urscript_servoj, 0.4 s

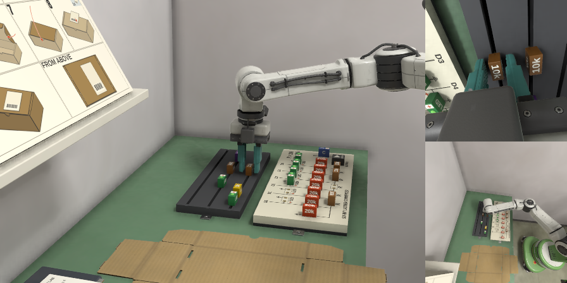R joints 60 85 -98 77 87 -81 -73, 886 -305 14, 0 0 -100, 100 1 0, 29. Torso joints 361. Base. Camera 615 1076 530, 25 -92 -30, -97 -26 0
servoj([1.0543, 1.4872, -1.7086, 1.3453, 1.5170, -1.4171, -1.2764])
rq_move(177)
set_torso([0.361])
set_base([0.000, 0.000, 0.0000])

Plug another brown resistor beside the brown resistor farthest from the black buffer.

rq_move(250)
set_base([0.000, 0.000, 0.0001])
